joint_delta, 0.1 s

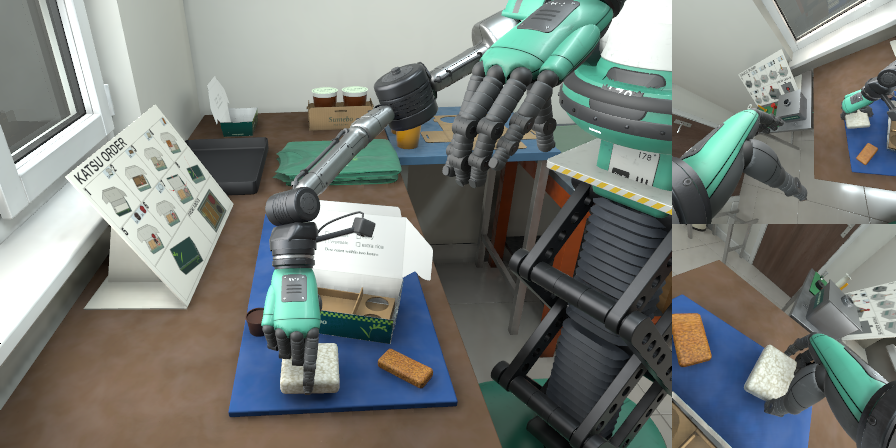R joints 71 17 -79 45 98 -47 -46, 631 -60 52, 0 -1 -100, 49 87 -1, 52, tips 15 0 125, 15 92 126, 6 44 66, -10 41 58, -21 40 53. L joints 81 38 -49 111 56 -106 54, 501 124 397, 0 0 -100, -100 0 0, 96, tips 15 12 123, 21 -106 124, 4 -106 125, -13 -107 122, -28 -104 102. Torso joints 284. Base. Camera 861 429 568, -44 -76 -48, -86 51 -3

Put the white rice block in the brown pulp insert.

R538550432600463543666485t501508501i500492501m500500498r499501498l500500499 L500500500500500500500500 B500500500
